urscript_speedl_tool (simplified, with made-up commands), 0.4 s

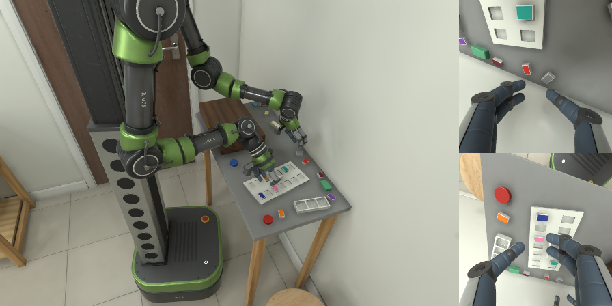R 156 788 698, 24 97 7, -66 11 75, 34, tips 0 -26 145, 12 25 146, -12 25 146. L 318 807 941, 46 88 -10, -42 32 85, 32, tips 0 25 145, 12 -24 147, -12 -24 147. Base. Camera 1700, 1 68 73, 100 -2 0

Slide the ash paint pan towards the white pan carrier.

right: speedl(in_tool([0.001, 0.000, 0.000, 0.00, 0.00, 0.00]), a=5)
right: rq_move(186)
right: set_thumb([0.000, 0.000, 0.000])
right: set_index([0.000, 0.000, 0.000])
right: set_middle([0.000, 0.000, 0.000])
left: speedl(in_tool([-0.006, -0.004, 0.067, 0.00, 0.01, 0.19]), a=5)
left: rq_move(189)
left: set_thumb([0.000, 0.000, 0.000])
left: set_index([0.000, 0.000, 0.000])
left: set_middle([0.000, 0.000, 0.000])
set_base([0.000, 0.000, 0.000])
